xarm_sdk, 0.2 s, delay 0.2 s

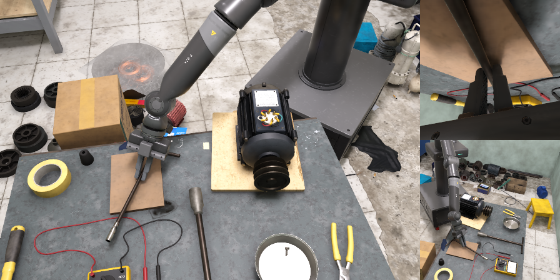R 865 -198 34, 59 5 -81, -34 92 -19, 10. Camera 1180 293 871, -50 -38 -78, -59 81 -1
arm.set_servo_cartesian([865.4, -197.7, 34.2, -166.5, 34.0, -151.9])
arm.set_gripper_position(78)

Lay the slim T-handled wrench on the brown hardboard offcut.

arm.set_servo_cartesian([866.4, -197.2, 30.4, -166.4, 34.5, -151.9])
arm.set_gripper_position(0)
